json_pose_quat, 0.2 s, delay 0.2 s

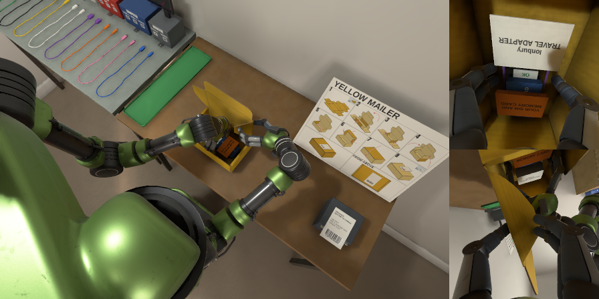R 492 -106 965, -6 93 -37, -98 1 17, 34, tips 0 -28 146, 12 23 147, -12 23 147. L 442 -19 819, -1 0 -100, 100 0 -1, 89, tips 0 55 145, 12 -52 147, -12 -51 147. Base. Camera 135 -301 1757, 29 24 -93, 61 -79 -2
{"right": {"position": [0.492, -0.106, 0.965], "rotation": [0.342, -0.549, 0.621, 0.443], "gripper": 0.034, "thumb": [0.000, -0.028, 0.146], "index": [0.012, 0.023, 0.147], "middle": [-0.012, 0.023, 0.147]}, "left": {"position": [0.442, -0.019, 0.819], "rotation": [0.003, -0.707, -0.707, 0.006], "gripper": 0.089, "thumb": [0.000, 0.055, 0.145], "index": [0.012, -0.052, 0.147], "middle": [-0.012, -0.051, 0.147]}, "base": [0.000, 0.000, 0.000]}

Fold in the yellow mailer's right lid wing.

{"right": {"position": [0.503, -0.087, 0.969], "rotation": [0.343, -0.548, 0.621, 0.443], "gripper": 0.030, "index": [0.012, 0.014, 0.147], "middle": [-0.012, 0.024, 0.147]}, "left": {"position": [0.441, -0.018, 0.812], "rotation": [0.008, -0.707, -0.707, 0.007], "thumb": [0.000, 0.053, 0.145], "index": [0.012, -0.053, 0.147], "middle": [-0.012, -0.052, 0.147]}}
